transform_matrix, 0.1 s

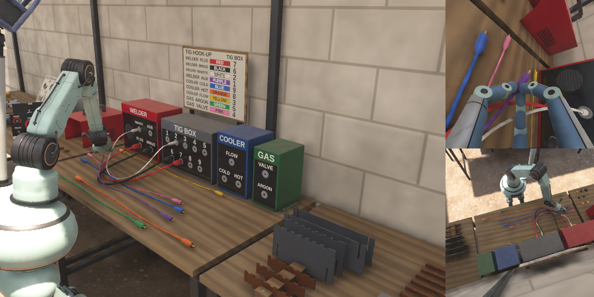R 467 433 85, 47 70 -54, 87 -25 42, 6, tips 0 -13 146, 7 4 144, -9 7 146. Base. Camera -529 -1393 782, 68 66 -33, 70 -71 1
matrix: -0.157 0.871 0.465 0.467 0.667 -0.254 0.701 0.433 0.729 0.420 -0.541 0.085; gripper: 0.006; thumb: 0.000 -0.013 0.146; index: 0.007 0.004 0.144; middle: -0.009 0.007 0.146
base: 0.000 0.000 0.000

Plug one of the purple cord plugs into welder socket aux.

matrix: -0.147 0.811 0.566 0.465 0.618 -0.372 0.693 0.411 0.773 0.451 -0.446 0.102; gripper: 0.000; thumb: 0.000 -0.010 0.144; index: 0.006 0.003 0.143; middle: -0.006 0.003 0.143
